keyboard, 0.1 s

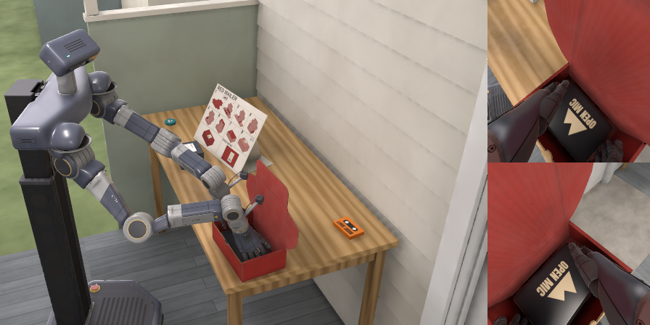R 20 1232 1465, -11 72 68, 59 60 -54, 29, tips 55 104 74, 27 143 97, 5 153 102, -17 141 101, -40 123 85. L 2 1208 1500, 46 72 -52, 5 -61 -79, 29, tips 56 -104 74, 27 -143 97, 4 -153 102, -18 -142 101, -40 -123 85. Base. Camera 2085, 0 52 85, 100 0 0

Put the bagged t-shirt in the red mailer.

R> a1 r6 x1 L> r6 ring 0 -1 -1
